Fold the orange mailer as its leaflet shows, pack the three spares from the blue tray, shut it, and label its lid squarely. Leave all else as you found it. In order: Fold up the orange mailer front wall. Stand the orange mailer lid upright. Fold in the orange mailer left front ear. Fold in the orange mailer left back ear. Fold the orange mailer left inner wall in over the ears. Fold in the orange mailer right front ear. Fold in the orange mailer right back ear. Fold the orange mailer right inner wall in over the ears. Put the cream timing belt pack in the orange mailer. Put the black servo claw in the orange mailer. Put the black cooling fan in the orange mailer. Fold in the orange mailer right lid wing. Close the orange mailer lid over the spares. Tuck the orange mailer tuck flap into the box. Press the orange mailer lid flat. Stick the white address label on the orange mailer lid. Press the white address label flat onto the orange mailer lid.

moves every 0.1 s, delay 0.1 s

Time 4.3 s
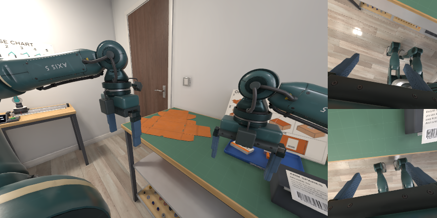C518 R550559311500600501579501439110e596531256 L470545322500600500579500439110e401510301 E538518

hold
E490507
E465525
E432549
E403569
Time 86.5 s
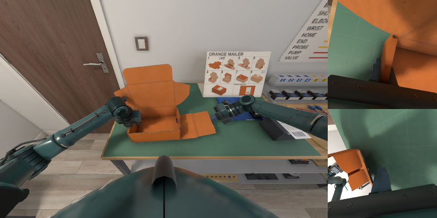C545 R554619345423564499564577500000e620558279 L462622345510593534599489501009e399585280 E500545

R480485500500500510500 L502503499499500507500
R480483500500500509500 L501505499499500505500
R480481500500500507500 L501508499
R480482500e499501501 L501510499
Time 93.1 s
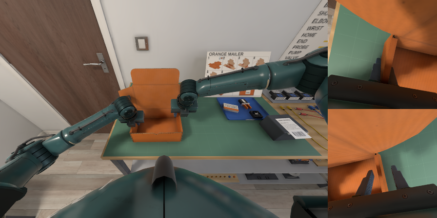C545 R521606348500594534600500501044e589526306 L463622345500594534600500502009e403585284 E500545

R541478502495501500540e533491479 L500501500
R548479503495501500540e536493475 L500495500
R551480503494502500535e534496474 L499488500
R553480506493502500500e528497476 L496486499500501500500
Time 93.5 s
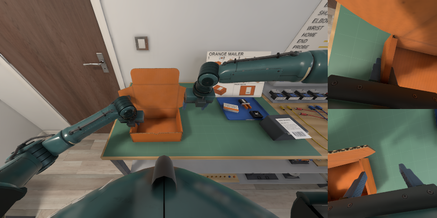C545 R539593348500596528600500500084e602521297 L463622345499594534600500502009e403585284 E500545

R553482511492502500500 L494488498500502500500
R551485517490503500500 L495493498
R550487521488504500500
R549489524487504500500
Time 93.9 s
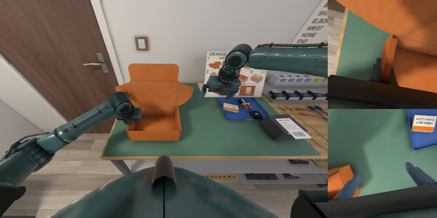C545 R562584353500599516600501496110e612521289 L460617344499594534600501501009e401583284 E500545

R547490526488504500500e486501514
R539493522489503500500e482500516
R530494517492503500500
R516497510496502499500
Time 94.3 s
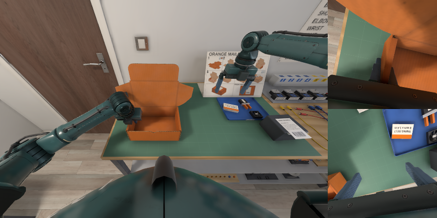C545 R582580363499600497600501491110e607522293 L460617344499594534600501501009e401583284 E500545

hold
hold
R500500500
hold
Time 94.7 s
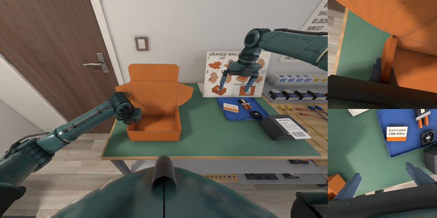C545 R586579365499600493599500489110e604523296 L461617344499594534600501501009e401583284 E500545

hold
R500500499
R501500499 L500499499
R501500499
hold
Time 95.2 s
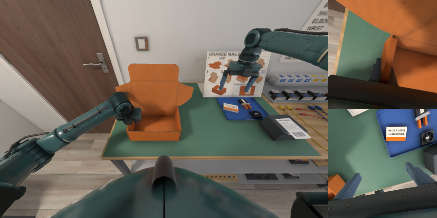C545 R586579365500600493599500489110e605522296 L461617344499594534600501501009e401583284 E500545

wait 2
B500499500
B500495501
B500490503
B500485505
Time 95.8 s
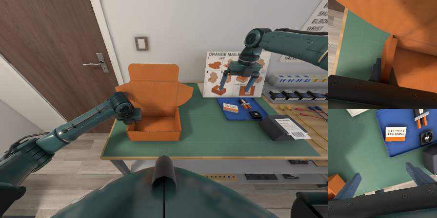C545 R587579365500600493599499489110e605522295 L461617344499594534600501501009e401583284 E500545

B500481506
B500476507
B499472508
B499469509
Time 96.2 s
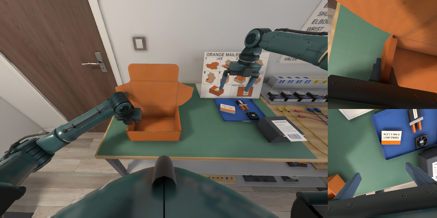C545 R587579365500600493599499489110e604522295 L461617344499594534600501501009e400583284 E500545

B500467509
B500466510
B500465511
L500500500 B500464511
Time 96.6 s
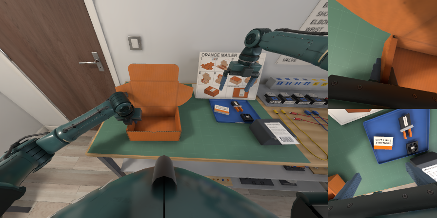C545 R587579365500600493599500489110e605522295 L460617344499594534600501501009e401583284 E500545

B500464510
B500465510
B500468509
B500471509
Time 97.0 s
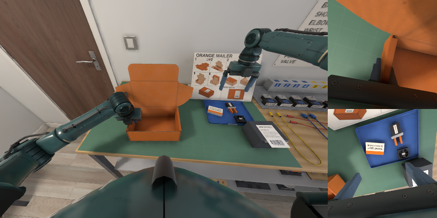C545 R586579365500600493599500489110e605522296 L460617344499594534600501501009e401583284 E500545

B499474508
B499477507
L500499500500501499500 B500481505
B500486504
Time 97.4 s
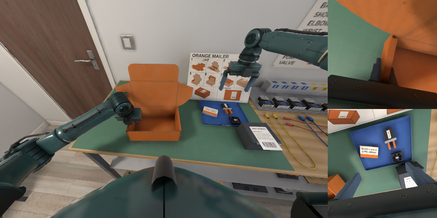C545 R586579365500600493599500489110e604522295 L460617344499594534600501500009e400583284 E500545

B500492502
hold
hold
hold
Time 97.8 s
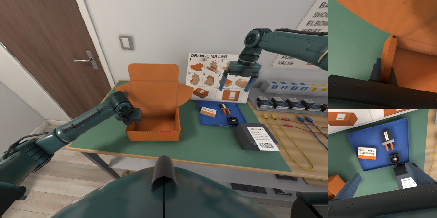C545 R586579365500600493599500489110e605522296 L460617344500594534600500500009e401583284 E500545

hold
hold
R493507503502488501467 L500507500
R486515505505475503500 L500514500
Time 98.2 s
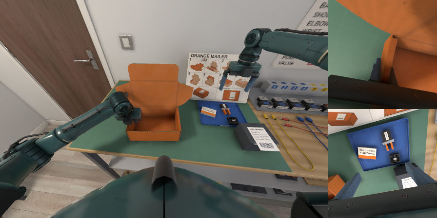C545 R587579365500600493599500489110e605522296 L460617344500594534600500500009e400583284 E500545

R483519506506469504500 L500515500
R483519507506468504500 L500511500
R482519507506468503500e498508504 L500506499
R482518507506468503500e498507503
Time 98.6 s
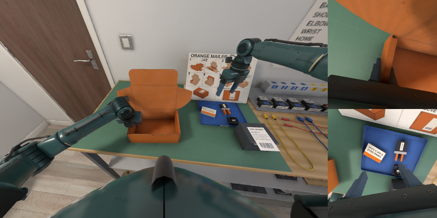C545 R579588368496600501593504538077e605527296 L460623344500594534600500500009e401584282 E500545

R482518506506468504500e499511503
R482519506506468504500e499512502 L500501500
R483523505506468503500e497515505
R484528505505471503500e495515505
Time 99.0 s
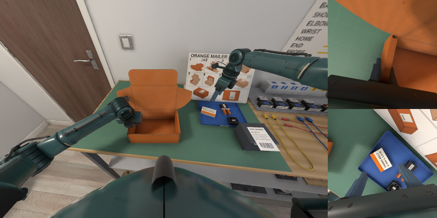C545 R571596371489599507564502577077e604531297 L460623344500594534600500500009e400585282 E500545

R491533503503481503500
R497533500502492501500
R500520500501498500500
hold
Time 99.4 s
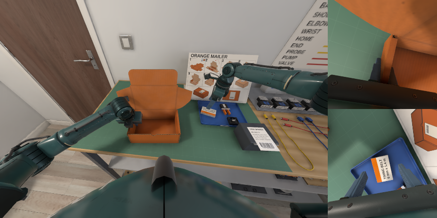C545 R567609372485599508543500590077e603538299 L460623344500594534600500500009e400585282 E500545

R500500500
hold
R501501500 L500501500500500501523
R504509498 L501500500
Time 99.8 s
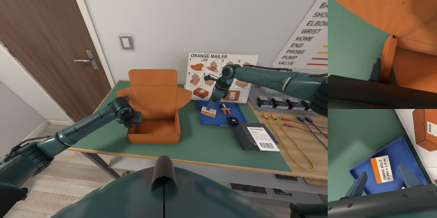C545 R567610372485599508543500590077e603539299 L460623344500594534600500500009e401585282 E500545

R507518496 L502497501
R505521496 L502484501
R502520498 L501468500
R501519499 L500455499500500499500
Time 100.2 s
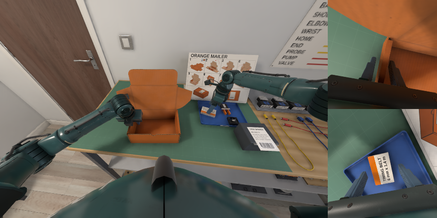C545 R569617371485599508543500590077e604542298 L461618344500594534600501500032e401584283 E500545

R500518500 L498449499498498498500
R500511500 L488452498493491494500e492476512
L477459497488484489500e480467506
R500500500 L471466496485479485500e473464498
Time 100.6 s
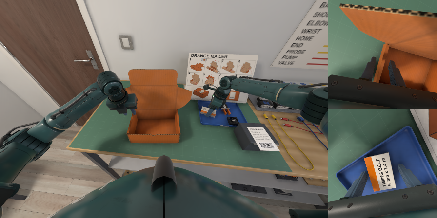C545 R570623370485599508543500590077e602546299 L457597343503596528599494509032e400576288 E500545

L471470496484478484500e471464492
L474472498484477484500e477471491
L479474499483477484500e486482493
L487477502483478484500e492485497
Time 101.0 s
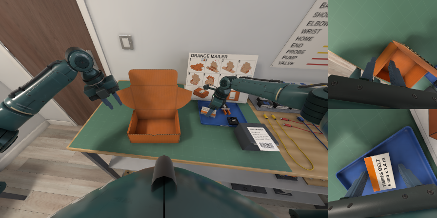C545 R570623371485599508543500590077e603546299 L446584342521597508586477545032e389561286 E500545

L494478507484478484500e497489501
L501479510484477484500e502495504
L506480511484478484500
L508481513484478484500
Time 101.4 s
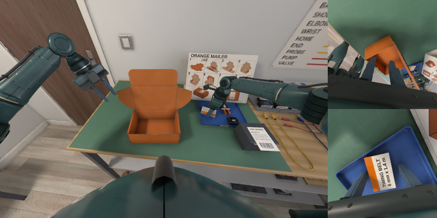C545 R570624371485599508543500590077e603546299 L444574345545589496559474577032e387557286 E500545

L510481514484477484500
L511481515484477484500
L510481516484478484500
L509482515485479485500
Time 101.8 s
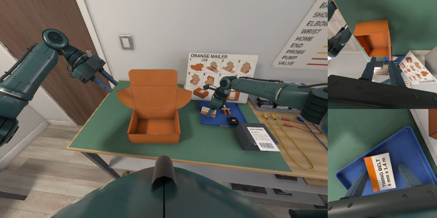C545 R570623371485599508543500590077e603546299 L448565351567574494523486596032e390557289 E500545

L508484514487481486500
L505490508492489491500
hold
L500500500500499500500
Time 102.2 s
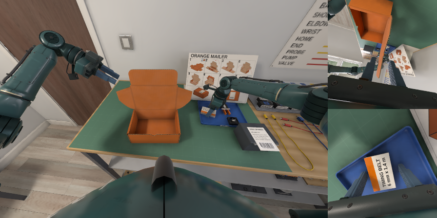C545 R570623371485599508543500590077e603546299 L451559355579561499501500600032e391559290 E500545

hold
L500500500
R500500500500500500460
R500500500500500500460
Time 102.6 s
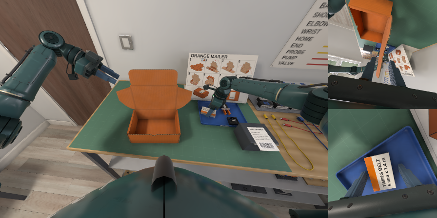C545 R570623371485599508543500590077e603546299 L451560355579561500500500600032e391559290 E500545

R500500500500500500460
R500500500500500500460
R500500500500500500460
R500500500500500500490
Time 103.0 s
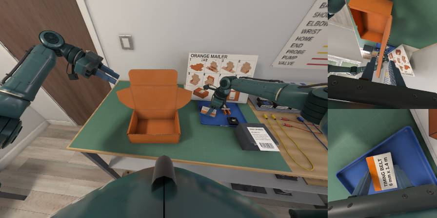C545 R570623371485599508543500590054e603546299 L451560355579561500500500600032e391559290 E500545

R500500500500500500490
R500500500500500500490
R500497500
R500484500
R500468499e507483496
R498455492500498500500e513475491
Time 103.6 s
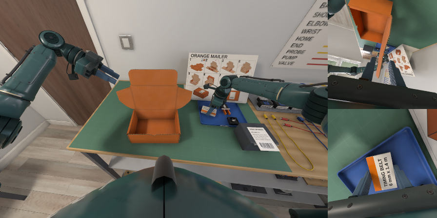C545 R570621370485599508543500590053e603545298 L451560355579561500500500600032e391559290 E500545

R494451481500496500500e517472486
R486458465500493500500
R477470450499489500500
R468480445499487501500
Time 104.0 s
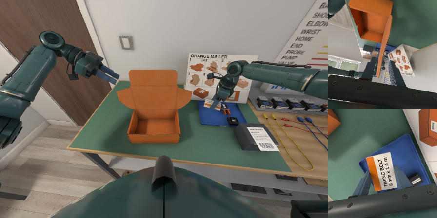C545 R567602362485599508538499593053e611534293 L451560355579561500500500600032e391559290 E500545

R461489446499487501500e509492489
R452494454499488500500e497492502
R444496465499490500500e485493515
R436498479499492500500e470494528
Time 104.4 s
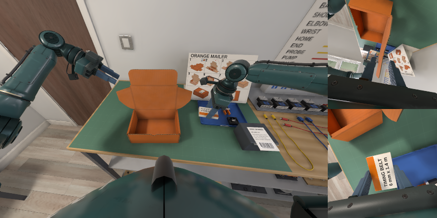C545 R550595339484599505520499598053e615530288 L451559356579561500500500600032e391559290 E500545

R433499490499494500500e458496535
R432500496499495501500e452496534
R432500498500496501500
R432500499501496500500
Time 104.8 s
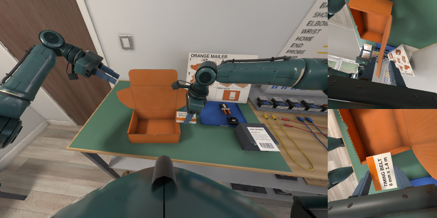C545 R521594333483599501510500600053e598527301 L451559355579561500500500600032e391559290 E500545

R433500499501495500500
R439500499500496501500e446500515
R448502499500497501500
R463511500501498501500
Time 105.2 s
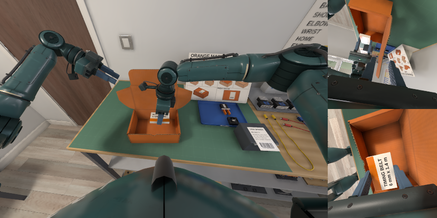C545 R492595332484599500503500600053e573528311 L451560355579561500500500600032e391559290 E500545

R477523500
R490536501500499501500
R498545500
R500545500e494521501
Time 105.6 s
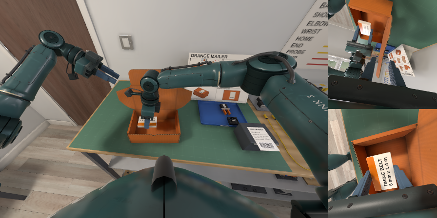C545 R480604332483599500501500600053e561534313 L451559355579561500500500600032e391559290 E500545

R500539500
R500529500
R501521500
R501510500
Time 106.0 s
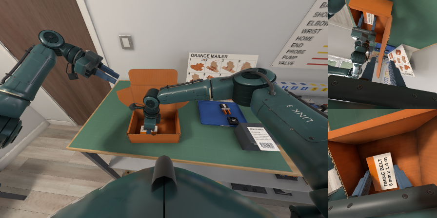C545 R480621332483599500501500600053e559543313 L451559355579561500500500600032e391558290 E500545

hold
hold
R500501500500500500515
R500501500500500500508
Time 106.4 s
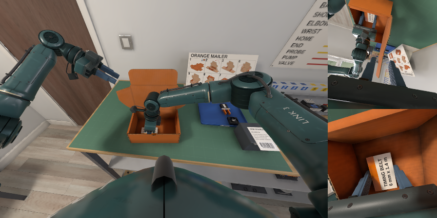C545 R480624332483598500501500600053e559544313 L451559355579561500500500600032e391558290 E500545

R500500500
hold
R500497500
R500485500
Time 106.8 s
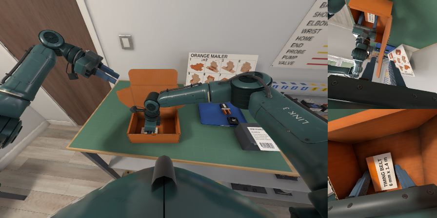C545 R480624332483598500501500600061e559544313 L451559355579561500500500600032e391559290 E500545

R500475500
R500481500
hold
hold
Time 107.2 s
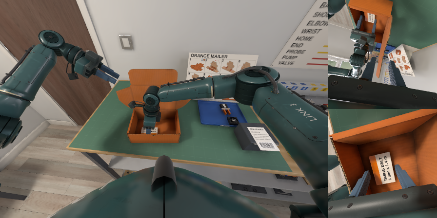C545 R480616332483598501501500600061e560541314 L451559355579561500500500600032e391559290 E500545

hold
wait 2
R500483500500500500508
R500465501e505478499
R503455501500503500500e507472499 Le499498500
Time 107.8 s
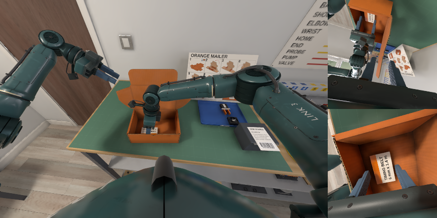C545 R480616332483599500501500600061e560539313 L451559355579561500500500600032e391559290 E500545

R509455500500506499500e513473497
R525468501500516499500e526477495
R540485501500526500500e536484493
R548495502500532500500e542488490
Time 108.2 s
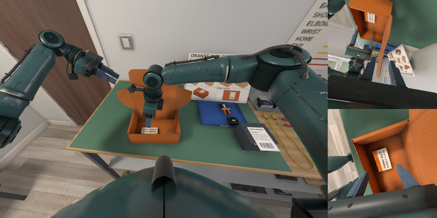C545 R486596332483599503513499599069e567528312 L451559355579561500500500600032e391558290 E500545

R551498502500534500500e543490487
R552500501499534500500e540493485
R551500501499534500500e538494483
R551500501500534499500e536494481
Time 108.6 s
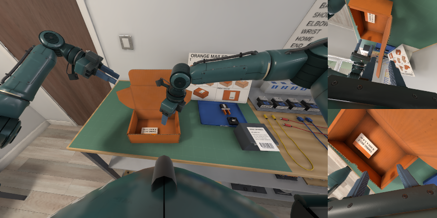C545 R508595333486598511560500580069e586523306 L451560355579561500500500600032e391558290 E500545

R552500502500534499500e535495479
R553500503499534499500e534499478
R555501505499533499500e533500476
R559502513500531499500e531502475
